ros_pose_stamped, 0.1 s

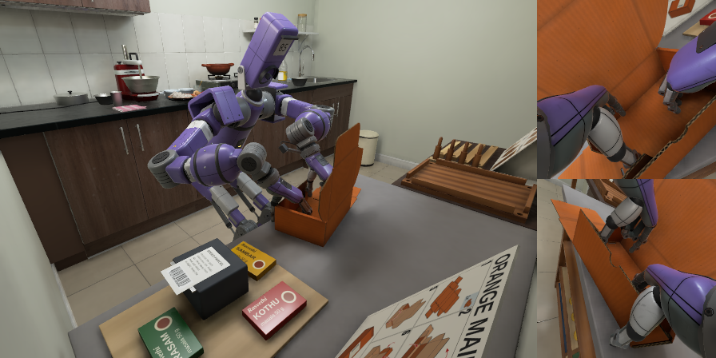R 524 -329 778, 0 -2 -100, 83 56 -1, 73, tips 15 3 125, 21 91 125, 4 91 125, -12 91 122. L 567 -208 808, 2 0 -100, -99 16 -2, 47, tips 14 -5 125, 15 -91 125, 6 -44 75, -10 -40 66. Base. Camera 889 -926 1238, -54 73 -43, 81 59 0
right_pose: {position: {x: 0.5239, y: -0.3286, z: 0.7776}, orientation: {x: 0.468, y: 0.884, z: -0.007, w: 0.006}}
right_gripper: {position: 0.0732}
right_thumb: {thumb_x: 0.0148, thumb_y: 0.0028, thumb_z: 0.1248}
right_index: {index_x: 0.0210, index_y: 0.0908, index_z: 0.1254}
right_middle: {middle_x: 0.0042, middle_y: 0.0914, middle_z: 0.1252}
right_ring: {ring_x: -0.0124, ring_y: 0.0910, ring_z: 0.1215}
left_pose: {position: {x: 0.5672, y: -0.2083, z: 0.8078}, orientation: {x: -0.650, y: 0.760, z: -0.006, w: 0.006}}
left_gripper: {position: 0.0473}
left_thumb: {thumb_x: 0.0143, thumb_y: -0.0048, thumb_z: 0.1250}
left_index: {index_x: 0.0148, index_y: -0.0906, index_z: 0.1252}
left_middle: {middle_x: 0.0063, middle_y: -0.0435, middle_z: 0.0746}
left_ring: {ring_x: -0.0100, ring_y: -0.0404, ring_z: 0.0661}
base: {forward: 0.0000, left: 0.0000, turn_left: 0.000}

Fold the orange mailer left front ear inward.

right_pose: {position: {x: 0.5203, y: -0.3309, z: 0.7584}, orientation: {x: 0.468, y: 0.883, z: -0.031, w: -0.016}}
right_gripper: {position: 0.0761}
right_thumb: {thumb_x: 0.0149, thumb_y: 0.0030, thumb_z: 0.1248}
right_index: {index_x: 0.0210, index_y: 0.0910, index_z: 0.1253}
right_middle: {middle_x: 0.0029, middle_y: 0.0968, middle_z: 0.1283}
right_ring: {ring_x: -0.0124, ring_y: 0.0912, ring_z: 0.1215}
left_pose: {position: {x: 0.5620, y: -0.2113, z: 0.8060}, orientation: {x: -0.662, y: 0.749, z: 0.001, w: -0.001}}
left_gripper: {position: 0.0478}
left_thumb: {thumb_x: 0.0156, thumb_y: -0.0040, thumb_z: 0.1248}
left_index: {index_x: 0.0148, index_y: -0.0916, index_z: 0.1260}
left_middle: {middle_x: 0.0063, middle_y: -0.0437, middle_z: 0.0738}
left_ring: {ring_x: -0.0098, ring_y: -0.0397, ring_z: 0.0660}
